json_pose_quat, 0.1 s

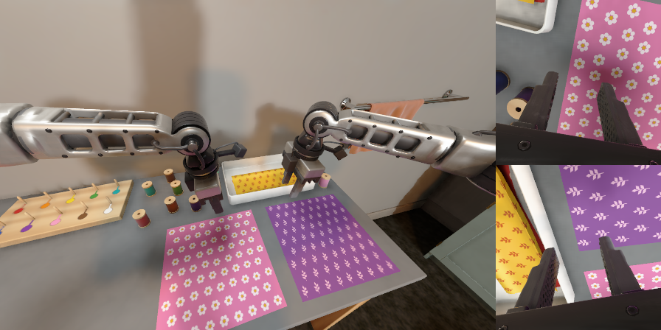R 449 -178 95, 9 13 -99, -99 -12 -10, 42. L 424 28 95, 11 -11 -99, -99 -12 -10, 41. Base. Camera 126 -12 429, 79 -11 -60, -14 -99 0
{"right": {"position": [0.449, -0.178, 0.095], "rotation": [0.077, -0.750, 0.657, 0.009], "gripper": 0.042}, "left": {"position": [0.424, 0.028, 0.095], "rotation": [0.002, 0.744, -0.663, 0.078], "gripper": 0.041}, "base": [0.000, 0.000, 0.000]}

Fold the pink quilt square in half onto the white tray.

{"right": {"position": [0.425, -0.155, 0.088], "rotation": [0.070, -0.749, 0.658, 0.020]}, "left": {"position": [0.399, 0.051, 0.088], "rotation": [0.009, 0.747, -0.660, 0.074]}}
